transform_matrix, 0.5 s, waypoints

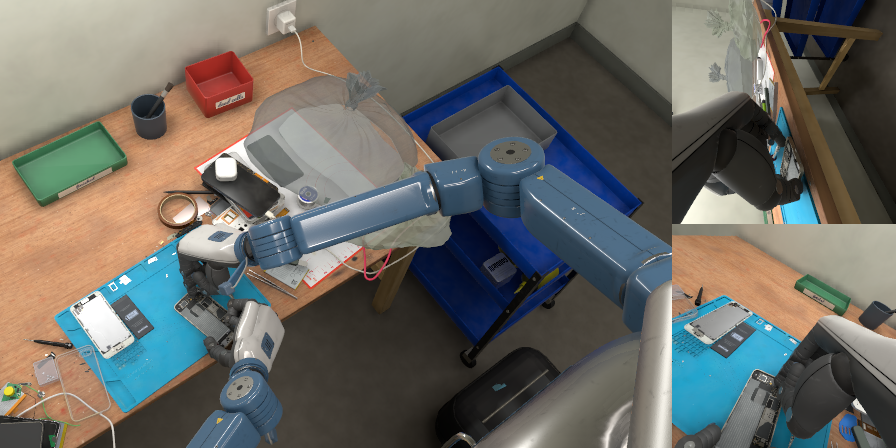R 742 135 26, -7 25 -96, 97 26 0, 0, tips 29 62 114, 24 72 178, 9 62 106, -14 57 94, -31 55 85. L 639 126 19, 73 19 -66, -26 96 -1, 38, tips 19 -24 176, 21 -105 178, 9 -62 94, -14 -59 84, -30 -58 76. Camera 178 408 1323, 35 -40 -85, -59 -79 13
right matrix: -0.248 0.966 -0.071 0.742 0.932 0.258 0.254 0.135 0.264 -0.003 -0.965 0.026; gripper: 0.000; thumb: 0.029 0.062 0.114; index: 0.024 0.072 0.178; middle: 0.009 0.062 0.106; ring: -0.014 0.057 0.094; little: -0.031 0.055 0.085
left matrix: -0.636 -0.263 0.725 0.639 -0.178 0.965 0.194 0.126 -0.751 -0.006 -0.661 0.019; gripper: 0.038; thumb: 0.019 -0.024 0.176; index: 0.021 -0.105 0.178; middle: 0.009 -0.062 0.094; ring: -0.014 -0.059 0.084; little: -0.030 -0.058 0.076

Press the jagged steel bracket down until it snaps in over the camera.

right matrix: -0.248 0.966 -0.072 0.741 0.932 0.258 0.254 0.135 0.264 -0.004 -0.965 0.023; index: 0.024 0.070 0.177; middle: 0.009 0.062 0.105
left matrix: -0.639 -0.264 0.723 0.639 -0.179 0.964 0.194 0.126 -0.748 -0.005 -0.663 0.017; gripper: 0.024; thumb: 0.022 -0.030 0.176; index: 0.022 -0.099 0.177; ring: -0.015 -0.059 0.084
